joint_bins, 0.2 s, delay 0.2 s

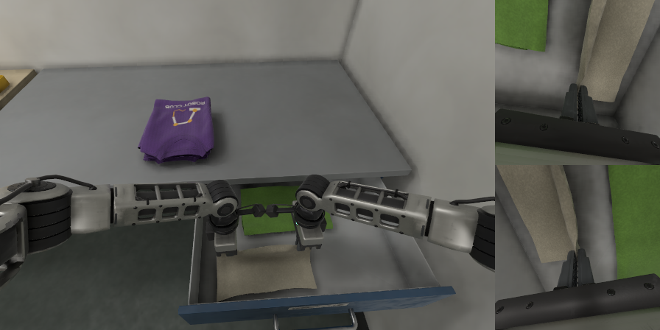R joints 47 29 -85 81 60 -73 -40, 380 -142 709, -12 -1 -99, 99 8 -12, 4. L joints 53 18 -97 77 66 -67 -19, 365 47 710, -12 -4 -99, -99 -8 13, 4. Torso joints 461. Base. Head 0 49. Camera 118 0 1332, 66 0 -75, 0 -100 0

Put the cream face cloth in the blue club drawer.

128 123 129 116 133 128 120 0 127 125 130 117 134 129 118 0 128 128 128 128 128 128
